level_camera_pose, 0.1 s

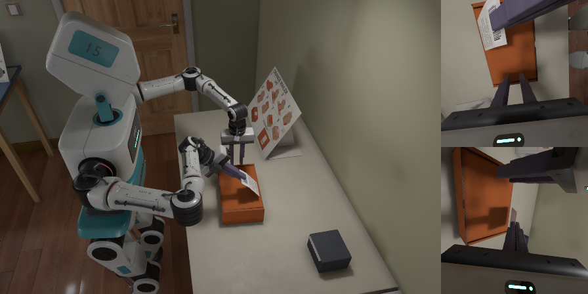R 63 970 895, 74 67 6, 67 -74 6, 0. L 47 1009 1019, -1 100 0, -100 -1 -8, 27. Base. Camera 1156, -1 67 74, 100 2 0
R516743474574567506567426506000 L512752505499600500400499492027 B500500500

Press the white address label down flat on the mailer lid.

R511744479574567506567426505000 L517752500500600500400500492027
